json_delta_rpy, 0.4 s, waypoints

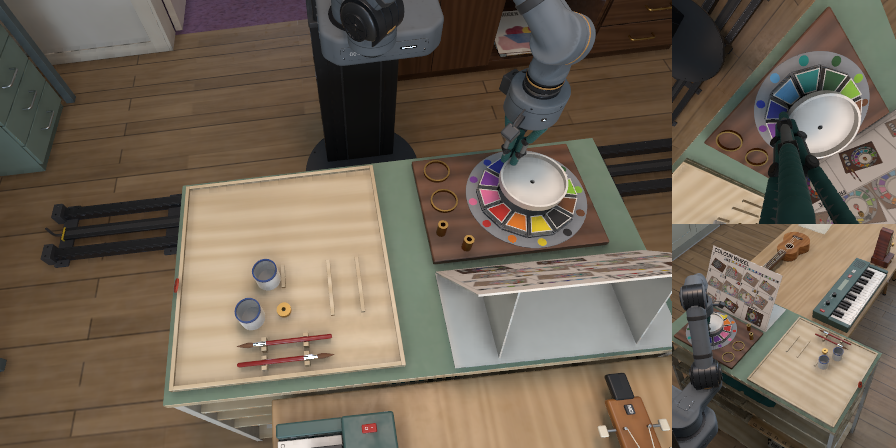R 489 267 85, -1 0 -100, 4 100 0, 6. Base. Camera 1062 -107 880, -50 -1 -87, 10 99 -7

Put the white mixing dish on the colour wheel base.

{"arm": {"position": {"x": 2.1, "y": -2.0, "z": -16.6}, "rotation": {"roll": 0.8, "pitch": -1.1, "yaw": 0.0}, "grip": 0.00}}
